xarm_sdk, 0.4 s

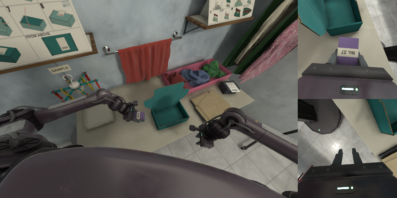R 313 -257 127, 0 1 -100, 100 -3 0, 30. L 397 135 124, 9 -51 -86, -98 -19 1, 51. Base. Head 10 55. Camera 125 13 762, 56 10 -82, 17 -99 0
right.set_servo_cartesian([312.9, -256.8, 126.6, -179.9, -0.3, 88.0])
right.set_gripper_position(234)
left.set_servo_cartesian([396.6, 135.4, 124.4, 179.4, -31.0, -78.8])
left.set_gripper_position(394)
base.move(0.0, 0.0, 0.0)
head.move(9.9, 55.0)

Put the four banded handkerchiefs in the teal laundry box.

right.set_servo_cartesian([313.3, -257.4, 126.3, -179.9, -0.4, 88.0])
left.set_servo_cartesian([396.9, 134.7, 124.6, 179.3, -31.0, -78.8])
left.set_gripper_position(323)
base.move(1.7, -11.6, 0.6)
head.move(9.8, 55.0)
